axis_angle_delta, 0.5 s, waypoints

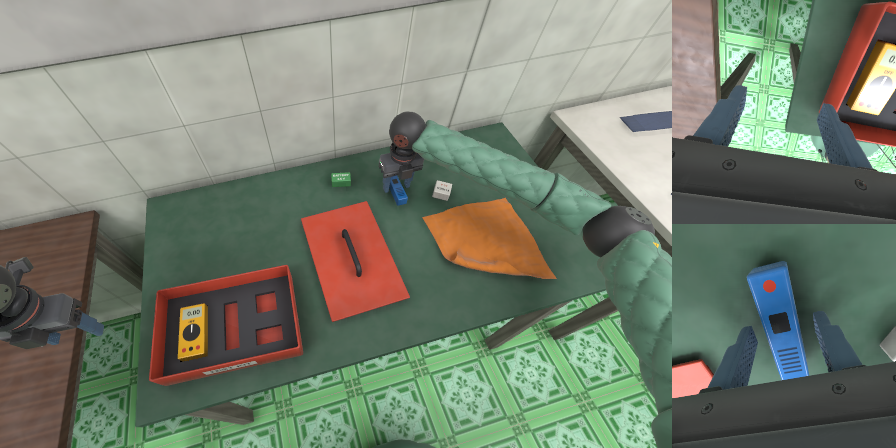R 881 -182 27, 0 0 -100, 0 -100 0, 56. L 603 584 170, 0 0 -100, -6 -100 0, 69. Base. Camera 305 137 801, 53 -12 -84, -26 -97 -3

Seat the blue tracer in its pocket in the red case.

right position: 0.0 0.0 0.2; rotation: -0.67 0.74 0.07 0.1; gripper: 0.0
left position: 0.0 0.0 0.0
base: 0.0 0.0 0.0
